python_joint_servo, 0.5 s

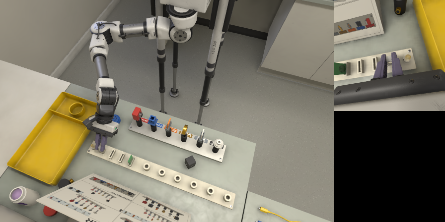R joints 73 87 -90 111 -121 59 44, 831 -139 52, 66 1 -75, 2 -100 0, 12. Torso joints 652. Base. Camera 1035 245 903, -47 -19 -86, -36 93 -1
arm.servo_j([1.280, 1.516, -1.567, 1.941, -2.106, 1.033, 0.774])
arm.gripper.move(0.012)
torso.move(0.652)
base.move(0.000, 0.000, 0.000)

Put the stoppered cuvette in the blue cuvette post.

arm.servo_j([1.288, 1.577, -1.491, 2.003, -2.035, 1.100, 0.804])
arm.gripper.move(0.009)
